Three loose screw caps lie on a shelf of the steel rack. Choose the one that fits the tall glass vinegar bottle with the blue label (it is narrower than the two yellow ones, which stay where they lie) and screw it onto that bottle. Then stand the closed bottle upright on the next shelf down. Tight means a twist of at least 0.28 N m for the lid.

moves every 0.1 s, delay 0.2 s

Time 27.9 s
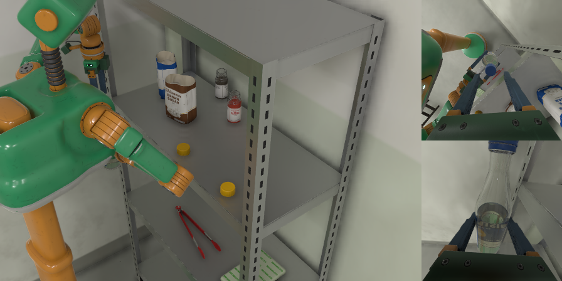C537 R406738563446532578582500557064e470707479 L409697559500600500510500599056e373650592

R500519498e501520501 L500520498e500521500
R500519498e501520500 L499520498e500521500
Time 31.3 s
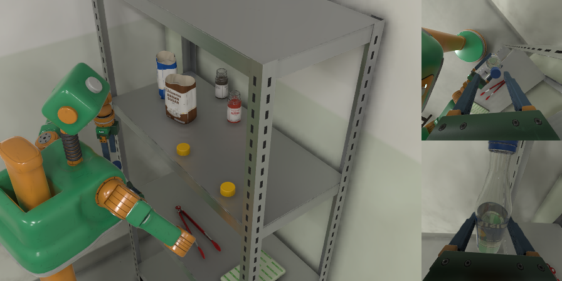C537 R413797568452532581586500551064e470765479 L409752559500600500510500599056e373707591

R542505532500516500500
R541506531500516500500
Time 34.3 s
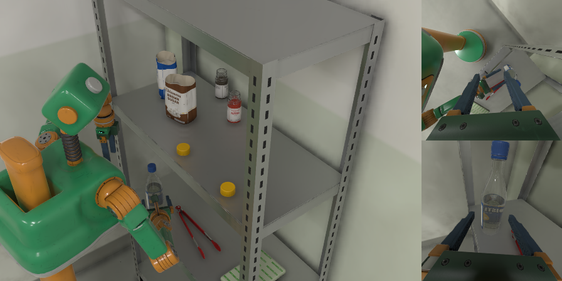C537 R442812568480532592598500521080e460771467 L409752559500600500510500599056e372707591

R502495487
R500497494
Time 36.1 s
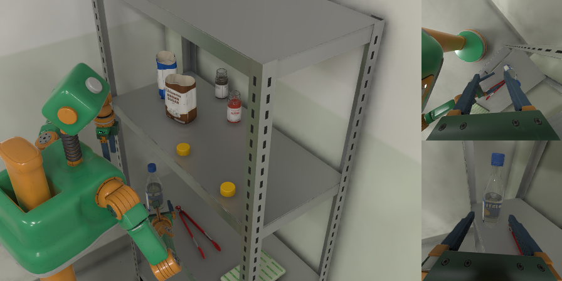C537 R443809562480532593598500521080e461768461 L409752559500600500510500599056e373707591

done
